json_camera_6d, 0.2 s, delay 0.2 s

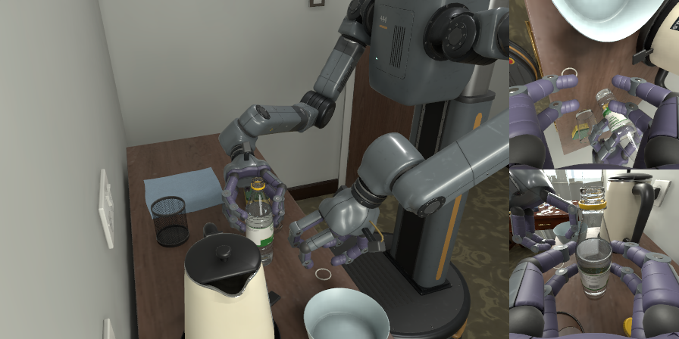R 9 104 887, 20 71 -68, -98 12 -16, 51, tips 22 -35 175, 22 35 176, -22 36 176, -22 -37 176. L 124 178 829, -41 72 56, -85 -8 -52, 49, tips 22 35 160, 22 -33 157, -22 -34 156, -22 34 156. Camera 640, -3 -87 -49
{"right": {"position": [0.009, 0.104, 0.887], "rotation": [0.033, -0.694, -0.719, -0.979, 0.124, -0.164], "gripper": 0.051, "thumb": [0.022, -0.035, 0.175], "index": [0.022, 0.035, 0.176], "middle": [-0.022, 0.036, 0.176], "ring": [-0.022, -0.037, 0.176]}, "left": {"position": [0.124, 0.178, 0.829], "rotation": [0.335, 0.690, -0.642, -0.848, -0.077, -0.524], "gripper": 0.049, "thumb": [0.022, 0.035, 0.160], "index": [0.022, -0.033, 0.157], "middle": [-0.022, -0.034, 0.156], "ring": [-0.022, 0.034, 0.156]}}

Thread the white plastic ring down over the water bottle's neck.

{"right": {"position": [0.009, 0.104, 0.886], "rotation": [0.033, -0.694, -0.719, -0.978, 0.124, -0.165], "gripper": 0.037, "thumb": [0.022, -0.028, 0.174], "index": [0.022, 0.026, 0.173], "middle": [-0.022, 0.025, 0.174], "ring": [-0.022, -0.025, 0.173]}, "left": {"position": [0.135, 0.183, 0.832], "rotation": [0.291, 0.499, -0.816, -0.930, -0.052, -0.363], "gripper": 0.047, "thumb": [0.022, 0.034, 0.157], "index": [0.022, -0.034, 0.156], "middle": [-0.022, -0.032, 0.156], "ring": [-0.022, 0.032, 0.156]}}
